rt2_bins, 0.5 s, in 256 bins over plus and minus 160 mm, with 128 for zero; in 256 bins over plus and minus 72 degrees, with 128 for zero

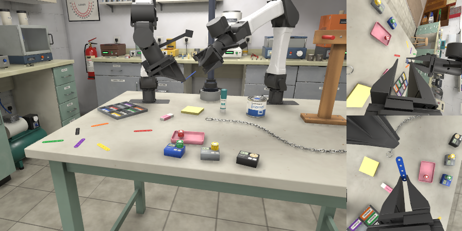R 382 -126 174, -2 49 -87, 97 22 10, 11. L 359 -52 205, 63 -58 -52, 6 -63 77, 29. Camera 1179 -95 322, -94 -7 -33, -7 100 -1

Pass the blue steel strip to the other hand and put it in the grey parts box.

0 128 128 128 128 128 128 250 136 107 121 126 126 130 155
